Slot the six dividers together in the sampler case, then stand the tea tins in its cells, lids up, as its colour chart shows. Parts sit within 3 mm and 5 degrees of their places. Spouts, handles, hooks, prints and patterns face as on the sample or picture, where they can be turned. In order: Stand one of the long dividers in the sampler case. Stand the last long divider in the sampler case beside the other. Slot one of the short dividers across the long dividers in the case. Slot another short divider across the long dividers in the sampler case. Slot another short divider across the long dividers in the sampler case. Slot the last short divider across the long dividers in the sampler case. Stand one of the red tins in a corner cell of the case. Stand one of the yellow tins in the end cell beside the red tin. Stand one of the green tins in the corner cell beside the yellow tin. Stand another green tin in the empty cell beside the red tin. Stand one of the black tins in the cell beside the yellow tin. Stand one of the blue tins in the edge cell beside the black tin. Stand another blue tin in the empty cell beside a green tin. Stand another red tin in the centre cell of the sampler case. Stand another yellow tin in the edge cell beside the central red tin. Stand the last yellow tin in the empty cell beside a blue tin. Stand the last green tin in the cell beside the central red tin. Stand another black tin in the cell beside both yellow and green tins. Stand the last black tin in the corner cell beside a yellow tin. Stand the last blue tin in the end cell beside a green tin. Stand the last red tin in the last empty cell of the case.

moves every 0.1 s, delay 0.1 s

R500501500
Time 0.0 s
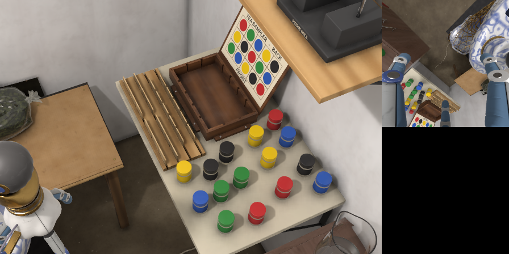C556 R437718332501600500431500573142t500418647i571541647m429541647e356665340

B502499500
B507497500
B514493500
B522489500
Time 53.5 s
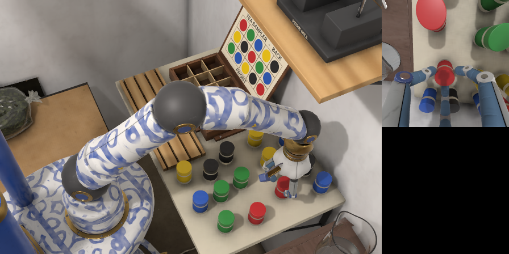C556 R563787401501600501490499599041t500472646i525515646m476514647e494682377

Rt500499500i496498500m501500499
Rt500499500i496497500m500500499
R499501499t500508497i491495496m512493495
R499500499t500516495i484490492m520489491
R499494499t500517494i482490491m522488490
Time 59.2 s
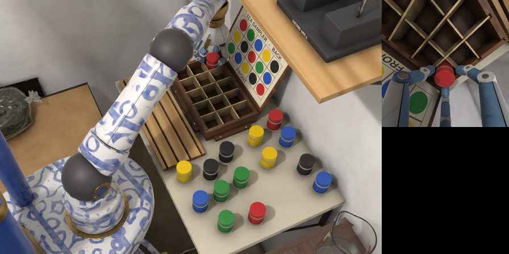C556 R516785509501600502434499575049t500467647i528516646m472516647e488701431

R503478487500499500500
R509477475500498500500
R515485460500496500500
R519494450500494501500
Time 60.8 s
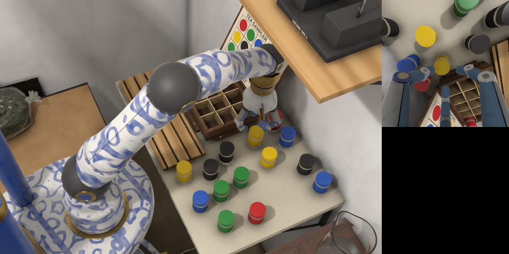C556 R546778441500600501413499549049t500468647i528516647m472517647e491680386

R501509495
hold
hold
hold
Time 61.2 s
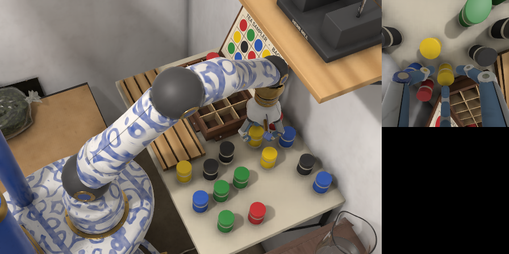C556 R547782437500600501413499548049t500468647i528516647m472517647e492681385

hold
hold
hold
R499500500
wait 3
R498495505500500499500
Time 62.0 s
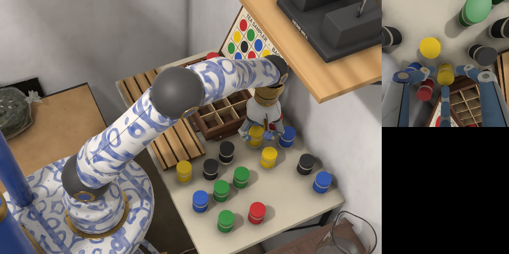C556 R547782437500600501413499549049t500468647i528516647m472517647e492681385

R498492510
R498497510
R498505506
R498506502
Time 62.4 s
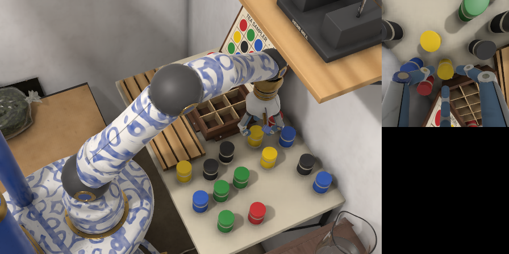C556 R547780441501600501413500549049t500468647i528516647m472517647e492681386

hold
hold
hold
R500509499
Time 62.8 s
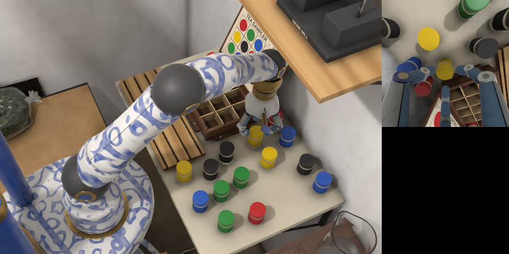C556 R547781441501600501413500549049t500468647i528516647m472517647e493681387

R500516499t500503500i498499500m503498500
R499516499t500505500i496498500m505497500
R498510499t500505500i496498500m505497500
R498505498t500505500i496498500m505497500
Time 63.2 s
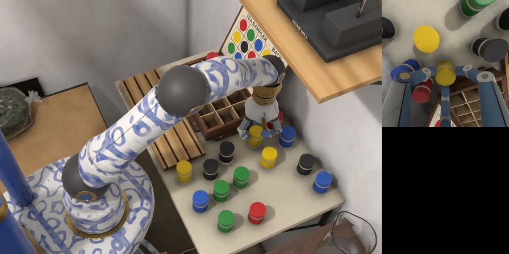C556 R547786441500600501413500549043t500471647i526515647m475515647e495683388

Rt500505500i496498500m505497500
Rt500500499i496498500m501499499
R499500499t500504498i495497498m506496497
Rt500513495i486491493m517490492
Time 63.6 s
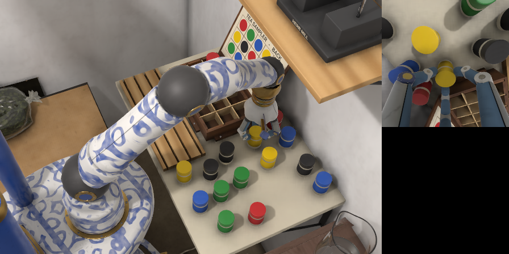C556 R547787441501600501413500549038t500473647i523513647m477513647e495683388

R499499499t500517493i481489490m521488489
R499494499t500516494i482490491m520488490
R499486500
R496473504500501500500
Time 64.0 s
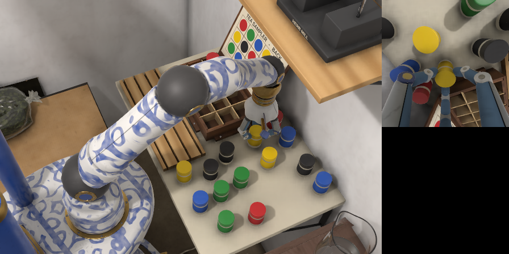C556 R547786441501600501413500549034t500475646i522513646m478513646e495683388

R492463511500503500500
R482469525500506500500
R475481537500507500500t500517493i480488490m522487489
R470492545500507500500t500519491i477487487m524485486
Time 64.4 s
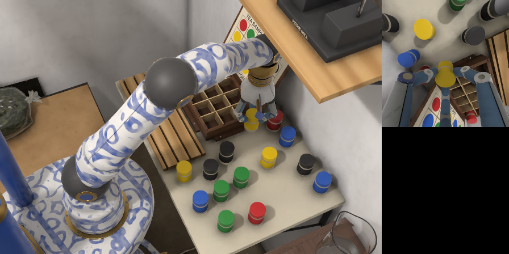C556 R542773449501600501416500554034t500475646i522513646m478513646e489679389

R468497546500507500500t500521490i475485485m526484484
R467499547500508501500
R468499548501508501500
R468500547501508500500t500519492i478487488m523485487
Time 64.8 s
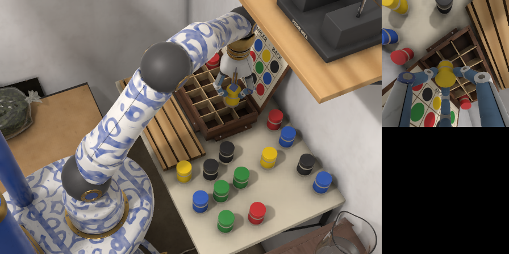C556 R529771468500600500422500563034t500475646i522513646m479513646e486680399

R467500547501508500500t500518492i479488489m522486488
R467499547501507500500t500515494i483490492m518488491
R468500546501507500500
R471501544501506500500
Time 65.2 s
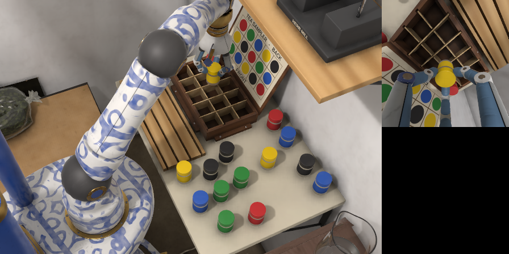C556 R515771488500600500429500571034t500475646i522513646m479513646e484683411

R474502539500505500500
R481506526500503500500t500516493i481489490m520487490
R488508513t500515494i482489491m518487491
R495505504
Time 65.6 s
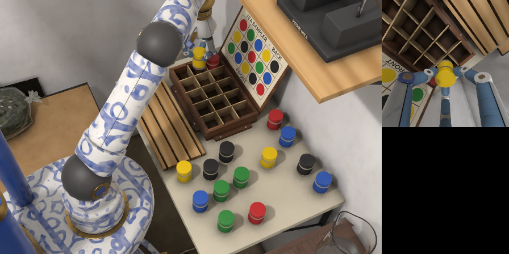C556 R505773502500600500434500575034t500475646i522513646m478513646e482689423

hold
R499500499501500500500
hold
hold
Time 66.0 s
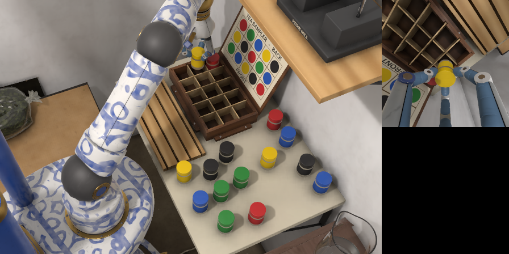C556 R505774503500600501434499575034t500475646i522513646m478512646e482690424

R499505499500501499500
R500511499500501498500
R500519499
R499524499
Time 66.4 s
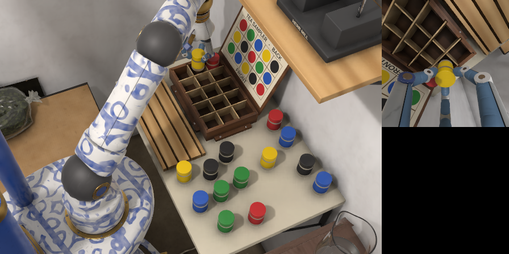C556 R505777504501600501435500576034t500475646i522513646m478512646e482690425

R499522499
R499515499t500512496i487492494m514491494
R499509498t500504498i495497498m505497498
R499505498t500499500i501500500m499500500
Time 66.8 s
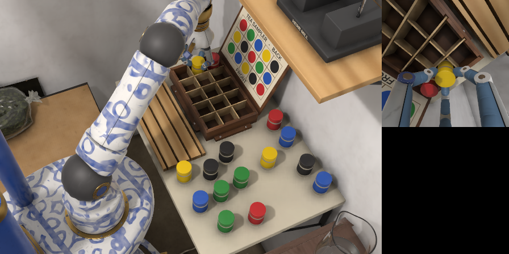C556 R505785504501600500435501576035t500475646i522513646m478513647e483693427

Rt500499500i501501500m499501500
Rt500499500i501501500m499501500
R499501499t500498500i502501500m498501500
Rt500495500i505502500m495502500
Rt500495500m496502500
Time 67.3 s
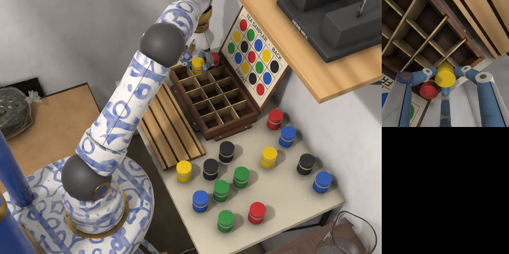C556 R505785504501600501435500576040t500472647i524514646m476514647e483693427

hold
hold
R499492499
R499483497
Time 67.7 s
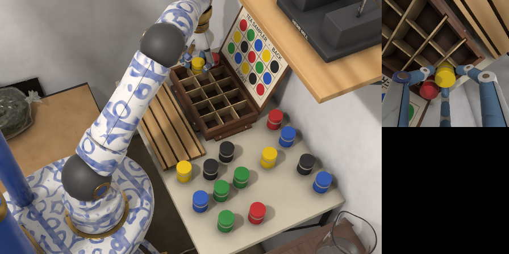C556 R505785504501600501435500576049t500467647i528516646m472516647e483693427

R502477487
R506477474
R511485459
R514494449e507486470
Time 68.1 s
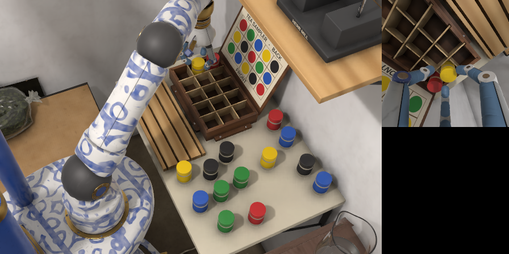C556 R507777499502600501435500576049t500467647i528516646m472516647e482688421

R515499445e507487469
R515500444
R514500445
R515501444
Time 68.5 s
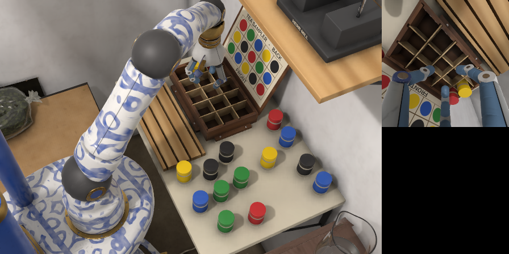C556 R514776477502600501435500576049t500467647i528516646m472516647e481679406

R515501444
R515501444499500501500
R515500444
R515500444
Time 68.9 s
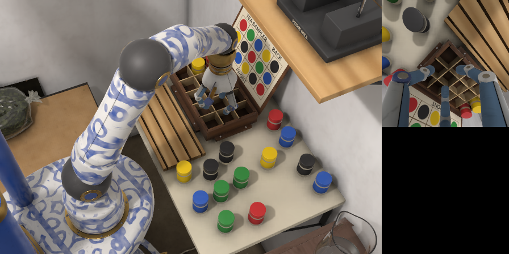C556 R521776455502600501435500576049t500467647i528516646m472516647e477673393

R514501445
R514501445
R515501445
R515501445
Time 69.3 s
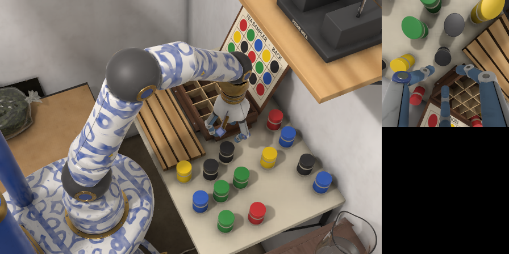C556 R528777432501600501435500576049t500467647i528516646m472516647e472670384

R514504449
R511508456500500501500
R507511470
R502512485
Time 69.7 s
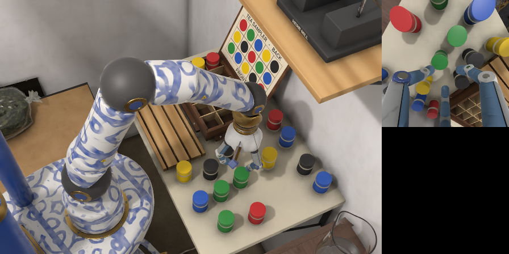C556 R534778411501600501435500576049t500467647i528516646m472516647e472669378

R500508495
R499503498
hold
hold
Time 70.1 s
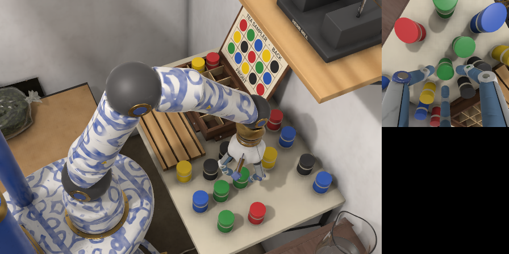C556 R536782407500600501435500576049t500467647i528516646m472516647e474670377

R498508500500500499500
R498515500t500503500i498499500m503498499
R499515500t500505500i496498500m505497499
R499509499t500505500m505498500
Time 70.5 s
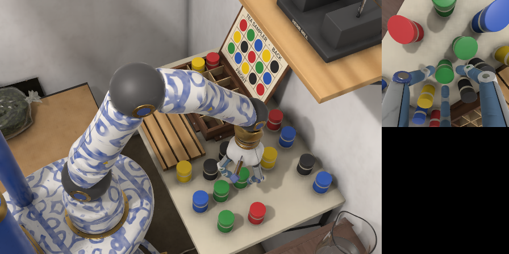C556 R535786408501600500435500576046t500469647i527515646m473515646e475671377

R498505499t500505500i496498500m504498500
R499502499t500505500i496498500m504498500
Rt500499500m500499500
Rt500501500i499500500m501499500
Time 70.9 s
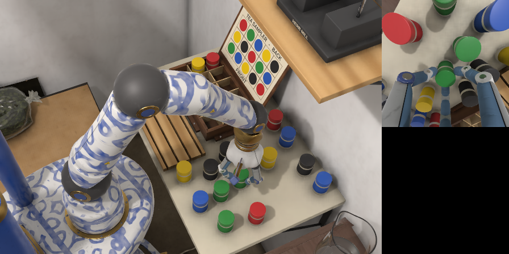C556 R536787408501600500435500576038t500474647i524514646m477514647e477671377

Rt500509496i490494495m511493495
R499499499t500518492i480489490m521488489
R499495499t500522489i474485485m527485484
R499487499t500521490i475486486
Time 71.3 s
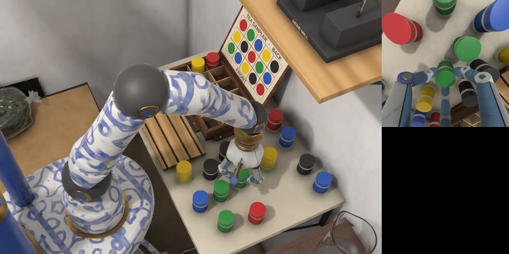C556 R536787408501600500435500576034t500475646i522513645m478513646e477671377

R498474500t500520491
R497463503m526484485
R492463515
R487471529
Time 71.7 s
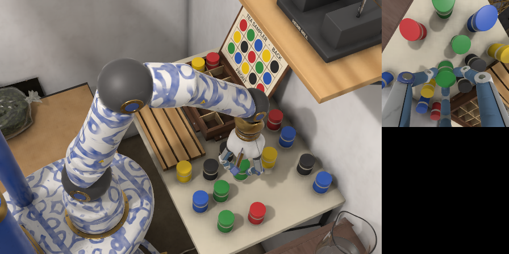C556 R535775409501600500435501576034t500476645i522513645m478513646e470669378

R482484540
R478495545
R477500548
R477501549
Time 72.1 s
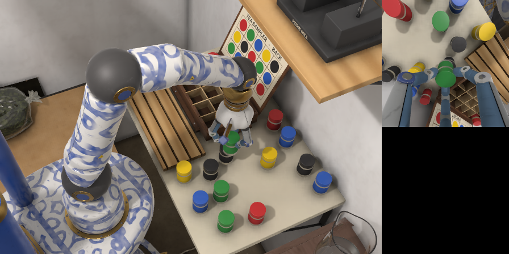C556 R527769426501600500435501576034t500476645i522513645m478513646e465667382

R478502549
R477502548
R478501548
R477501549e526513522
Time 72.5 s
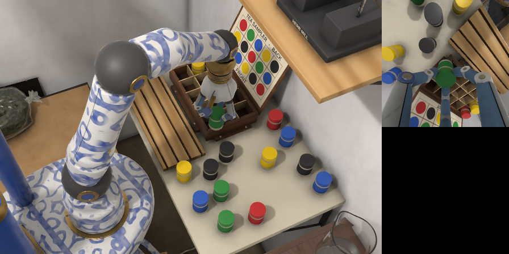C556 R517770447501600500435501576034t500476645i522513645m478513646e468668388

R478501548
R478501548
R477502549
R477502549
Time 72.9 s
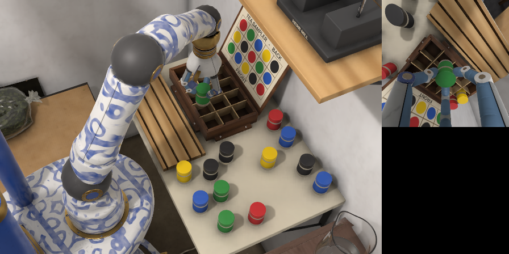C556 R508770468501600500435501576034t500476645i522513645m478513646e474672396

R477502548
R478501547
R480503544
R482505538
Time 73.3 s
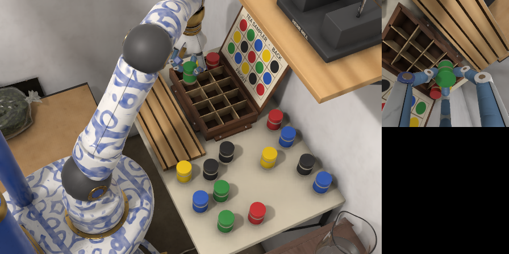C556 R498771488501600500435500576034t500476645i522513645m478513646e477678410

R487507526
R492507513
R497505504
hold
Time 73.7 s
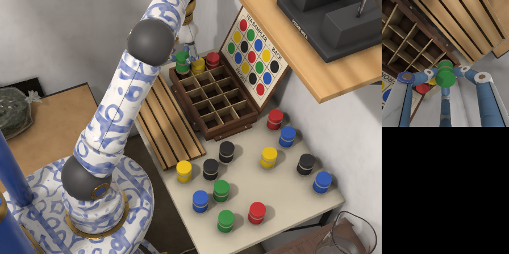C556 R493773498501600500435500576034t500476645i522513645m478513646e478684419

hold
hold
hold
R500505499501500500500
R500511498
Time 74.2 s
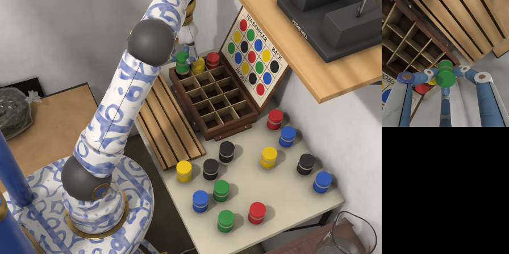C556 R494774498501600501435500576034t500476645i522513645m478513646e478684419

R500519498501500500500
R500524499
R499522499
R499515499t500515494i481489490m520487489
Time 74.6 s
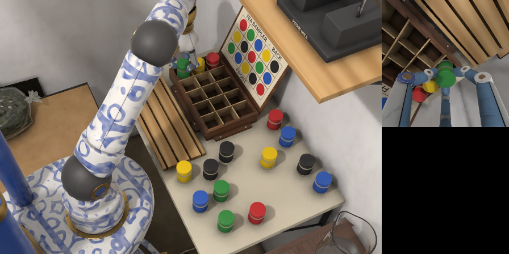C556 R494782498500600502435499576034t500476645i522513645m478513646e480686420

R499508498t500505498i493496497m507495497
R499505498t500499500i501500500m500501500
Ri501501500m499501500
Rt500499500i501501500m499501500
